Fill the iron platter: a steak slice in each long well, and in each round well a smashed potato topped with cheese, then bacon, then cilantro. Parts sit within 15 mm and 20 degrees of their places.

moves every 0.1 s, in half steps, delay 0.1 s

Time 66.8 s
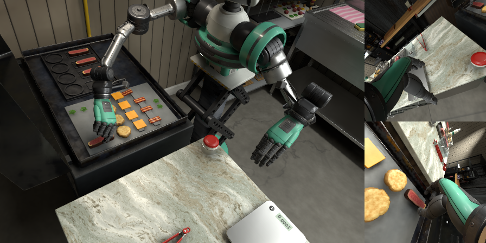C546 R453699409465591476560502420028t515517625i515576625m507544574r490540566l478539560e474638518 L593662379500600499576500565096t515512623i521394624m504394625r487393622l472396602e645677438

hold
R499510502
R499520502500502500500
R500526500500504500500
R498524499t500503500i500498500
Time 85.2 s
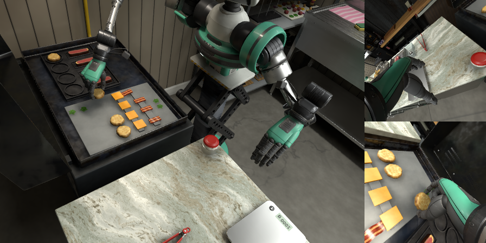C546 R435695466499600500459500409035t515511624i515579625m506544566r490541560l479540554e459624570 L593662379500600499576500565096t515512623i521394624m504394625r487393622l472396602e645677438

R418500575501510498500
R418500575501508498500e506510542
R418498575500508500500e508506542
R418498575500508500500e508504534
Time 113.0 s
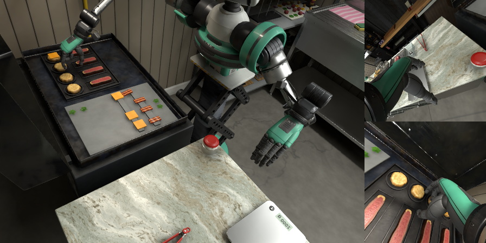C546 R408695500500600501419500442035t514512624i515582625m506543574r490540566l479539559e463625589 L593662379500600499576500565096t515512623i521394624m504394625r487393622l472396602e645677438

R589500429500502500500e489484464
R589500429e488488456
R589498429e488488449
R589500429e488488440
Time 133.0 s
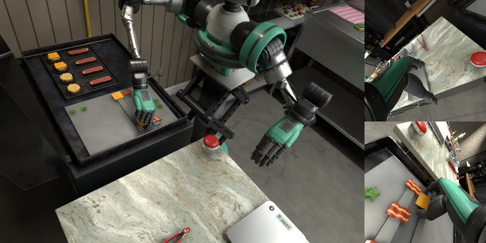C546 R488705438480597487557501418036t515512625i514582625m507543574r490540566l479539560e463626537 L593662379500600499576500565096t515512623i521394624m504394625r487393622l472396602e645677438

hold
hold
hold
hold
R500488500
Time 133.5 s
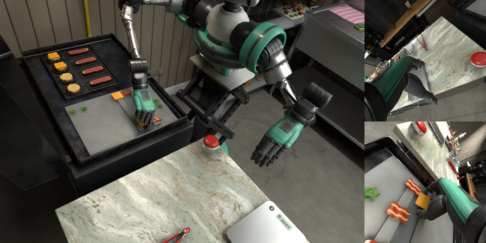C546 R488705438480597488557502418036t515512625i515582625m507543574r490540566l479539560e463626537 L593662379500600499576500565096t515512623i521394624m504394625r487393622l472396602e645677437

R500478500
R500468500
R500470500
R500480500
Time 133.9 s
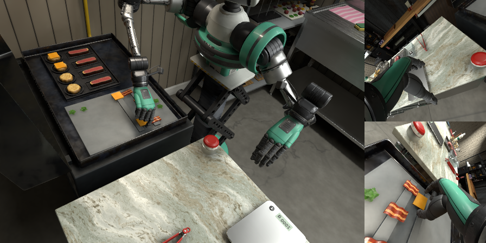C546 R488701438480597488557501418036t515512625i515582625m507543574r490540566l479539560e463624538 L593662379500600499576500565096t515512623i521394624m504394625r487393622l472396602e645677437

R499492502
hold
hold
hold
R500512500
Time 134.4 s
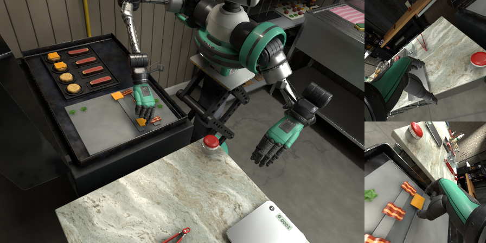C546 R488699438480597488557502418036t515512625i515582625m507543574r490540566l479539560e463624539 L593662379500600499576500565096t515512623i521394624m504394625r487393622l472396602e645677437

R502524501
R502530501
R500526500
R500520500
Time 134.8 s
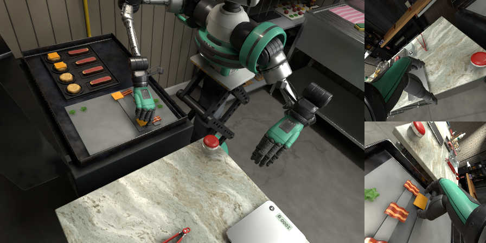C546 R488704438480597488557502418036t515512625i515582625m507543574r490540566l479539560e463627538 L593662379500600499576500565096t515512623i521394624m504394625r487393622l472396602e645677437

R500512500
hold
hold
hold
Rt500503500i500497500
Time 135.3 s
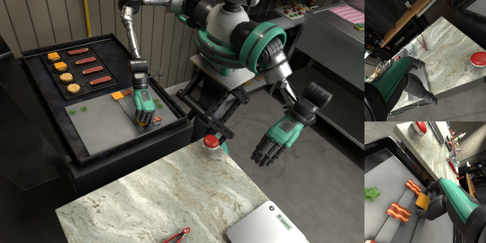C546 R489705438480597487557501418036t515512625i515581625m507543574r490540566l479539560e463627538 L593662379500600499576500565096t515512623i521394624m504394625r487393622l472396602e645677437

Rt500505500i500495500
hold
Rt500504500i500495500
Rt500504500i500495500
Rt500504500i500495500
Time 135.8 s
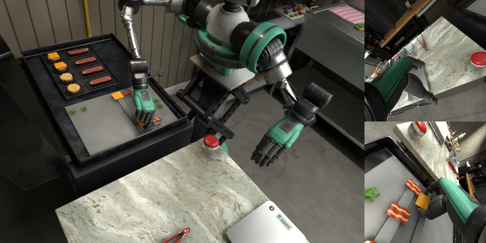C546 R489705437480597487557501418029t515516625i515577625m507543574r490540566l479539560e463627538 L593662379500600499576500565096t515512623i521394624m504394625r487393622l472396602e645677437

Rt500504500i500495500
Rt501505500i501494500
Rt501505500i501494500
Rt501502499i501497499
Rt501504499i501495499m500500498r500500498l500500498
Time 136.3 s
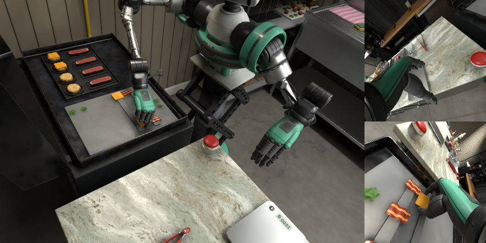C546 R488705437480597487557501418024t515520625i515574625m507543574r490540566l479539560e463627538 L593662379500600499576500565096t515512623i521394624m504394625r487393622l472396602e645677437

Rm500500497r500500497l500500497
Rt500505499i500494499m500500497r500500497
Rm500500497r500500497l501501498
hold
hold
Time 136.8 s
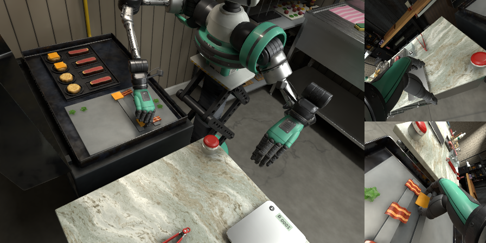C546 R489705438480597487557501418023t515520624i514574625m507543569r490540562l479540556e463627538 L593662379500600499576500565096t515512623i521394624m504394625r487393622l472396602e645677437

R499488502i501494500m500500499r500501499l500500499e502488497
R499474502
R500460500
R502462501
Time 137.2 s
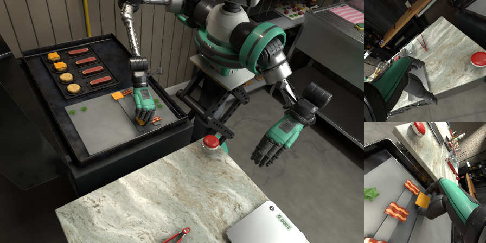C546 R488701438480597488557502418023t515520624i515573626m507543569r491541561l479540555e463625538 L593662379500600499576500565096t515512623i521394624m504394625r487393622l472396602e645677437

R502474501
hold
hold
hold
R481492510
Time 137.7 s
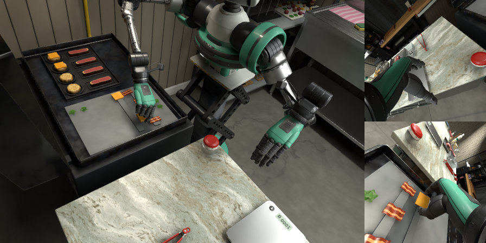C546 R489698438480597488557502418023t514520624i515573626m507543569r491541561l479540555e463623539 L593662379500600499576500565096t515512623i521394624m504394625r487393622l472396602e645677437

R461484524501502498500
R443484534499514497500
R438494540500528496500e490484550
R433498540499538495500e493480549
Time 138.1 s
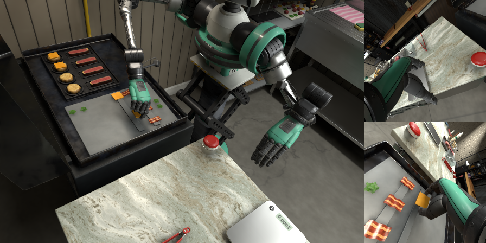C546 R481696443480597489552501415023t514520624i515573626m507543569r491541561l479540555e461623547 L593662379500600499576500565096t515512623i521394624m504394625r487393622l472396602e645677437

R433498540500538493500e495480545
R435500541500538493500e496486544
R433500540500538496500e496492544
R433498540500538496500e498494545
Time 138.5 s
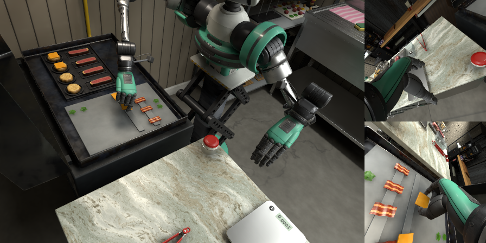C546 R468696451483598493528498404023t514520624i515573626m507543569r491541561l479540555e460620556 L593662379500600500576500565096t515512623i521394624m504394625r487393622l472396602e645677438

R433500540500538496500e498498545
R433498540499538495500e500498541
R433500540499538495500e500502541
R433500540499538495500e501502535
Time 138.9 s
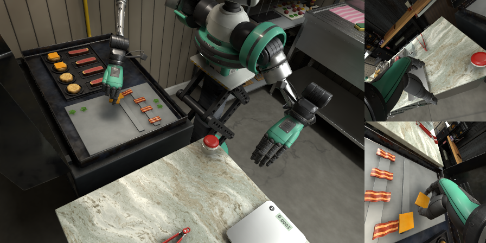C546 R454696459485599497502497400023t514520624i515573626m507543569r491541561l479540555e459620565 L593662379500600499576500565096t515512623i521394624m504394625r487393622l472396602e645677438

R433498540499538495500e502500533
R433498540500538496500
R432500542500538496500
R433500540499538495500
